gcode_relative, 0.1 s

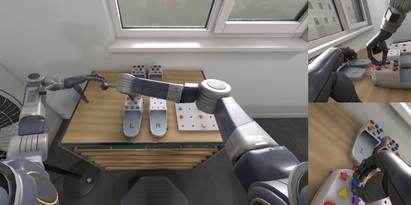R 558 117 98, 1 0 -100, 100 1 1, 12, tips 14 31 125, 24 58 125, 7 58 126, -10 41 62, -21 39 56. L 543 298 156, -8 -65 -76, -52 68 -53, 96, tips 15 23 117, 21 -116 118, 4 -117 119, -12 -117 115, -28 -114 95. Base. Head 0 52. Camera 110 2 621, 61 0 -79, 0 -100 0

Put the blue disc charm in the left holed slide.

T1 G91 G1 X0.0 Y0.0 Z0.0 A0.0 B0.0 C0.0 S0.4
T2 G91 G1 X0.0 Y0.0 Z0.0 A0.0 B0.0 C0.0 S95.6
